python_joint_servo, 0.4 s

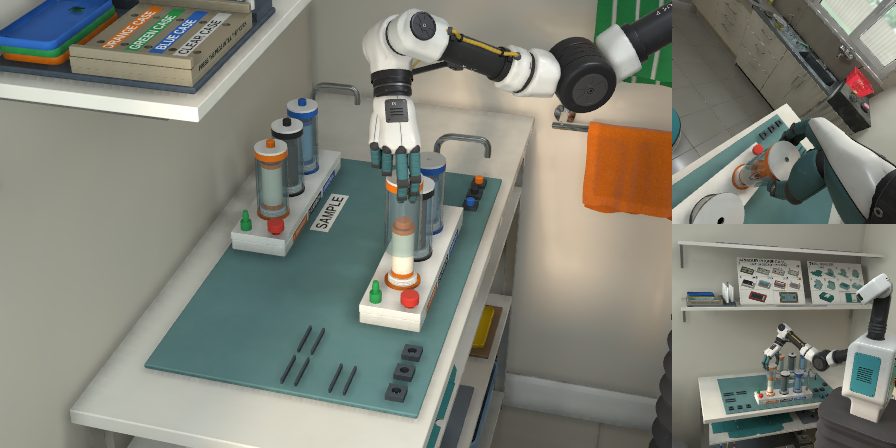R joints 52 14 63 46 -103 -64, 598 -250 1045, 0 0 -100, 34 94 0, 50, tips 15 13 124, 24 79 125, 6 78 125, -10 43 56, -22 42 51. Torso joints 456. Base. Camera 1284 1123 1889, -33 -79 -51, -92 39 -1
arm.servo_j([0.900, 0.241, 1.108, 0.809, -1.793, -1.125])
arm.gripper.move(0.050)
arm.move_thumb(0.015, 0.013, 0.124)
arm.move_index(0.024, 0.079, 0.125)
arm.move_middle(0.006, 0.078, 0.125)
arm.move_ring(-0.010, 0.043, 0.056)
arm.move_little(-0.022, 0.042, 0.051)
torso.move(0.456)
base.move(0.000, 0.000, 0.000)

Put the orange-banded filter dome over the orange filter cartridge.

arm.servo_j([0.859, 0.231, 1.029, 0.790, -1.699, -1.204])
arm.gripper.move(0.036)
arm.move_thumb(0.017, 0.042, 0.118)
arm.move_index(0.023, 0.065, 0.123)
arm.move_middle(0.006, 0.064, 0.121)
arm.move_little(-0.021, 0.041, 0.051)
